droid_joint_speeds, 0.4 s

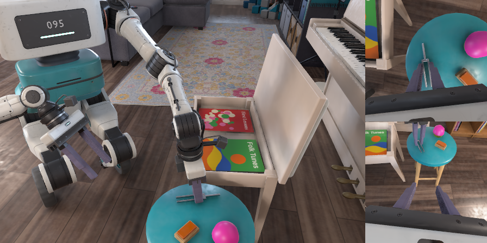R joints 47 37 -71 126 -150 74 -134, 443 -32 557, 51 36 -78, 58 -82 0, 60. L joints 67 6 -61 33 48 -84 -92, 636 187 474, 6 12 -99, 90 -44 0, 21. Torso joints 58. Camera 1058 -162 1106, -68 47 -56, 57 82 0

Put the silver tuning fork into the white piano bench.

[0.00, 0.00, 0.00, 0.00, 0.00, 0.00, 0.00, 0.53, 0.09, 0.08, 0.04, 0.23, 0.02, -0.25, 0.06, 1.00, 0.000]
